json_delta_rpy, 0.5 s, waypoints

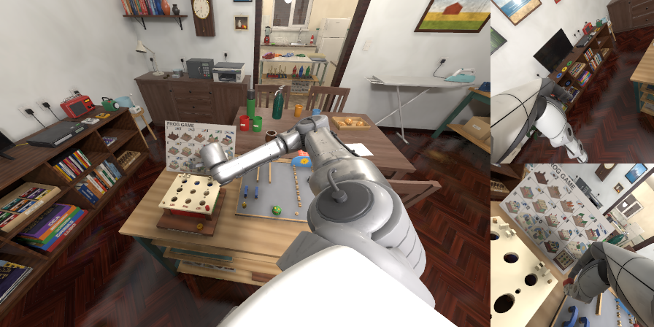R 592 -337 169, -3 -11 -99, 78 -62 4, 4, tips 16 37 134, 17 65 135, 7 48 71, -11 37 71. L 353 419 492, -1 0 -100, -97 -26 0, 104, tips 9 10 133, 25 -112 135, 6 -113 135, -11 -113 131. Base. Head -42 42. Camera 116 -55 719, 55 -50 -67, -67 -74 0

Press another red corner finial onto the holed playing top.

{"right": {"position": {"x": 18.0, "y": 19.5, "z": -18.9}, "rotation": {"roll": -0.8, "pitch": -0.5, "yaw": -2.6}, "grip": 0.00, "thumb": {"thumb_x": 2.6, "thumb_y": 16.9, "thumb_z": -5.6}, "index": {"index_x": 2.5, "index_y": -16.6, "index_z": -6.0}, "middle": {"middle_x": -0.1, "middle_y": -0.1, "middle_z": 0.3}, "ring": {"ring_x": 0.0, "ring_y": -0.1, "ring_z": 0.0}}, "left": {"position": {"x": -0.3, "y": 0.3, "z": -0.5}, "rotation": {"roll": -0.1, "pitch": 0.0, "yaw": 0.0}}}
